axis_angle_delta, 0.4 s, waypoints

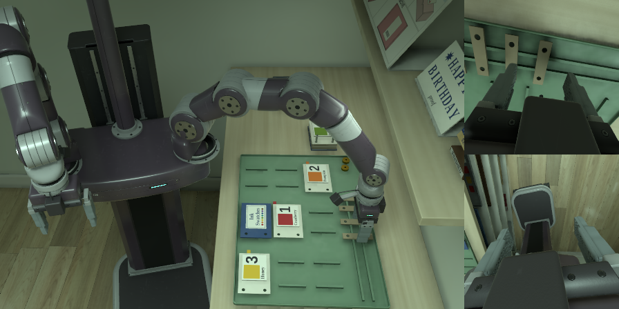R 327 -123 308, 0 0 -100, 0 -100 0, 94. L 294 608 60, 0 -1 -100, 97 -23 0, 72. Base. Camera 1040 132 1122, -72 12 -69, 18 98 -3

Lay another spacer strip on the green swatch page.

right position: 0.0 0.0 0.0
left position: 0.0 0.0 -3.5; rotation: -0.79 0.61 0.01 0.1; gripper: 2.8
base: 0.0 0.0 0.0
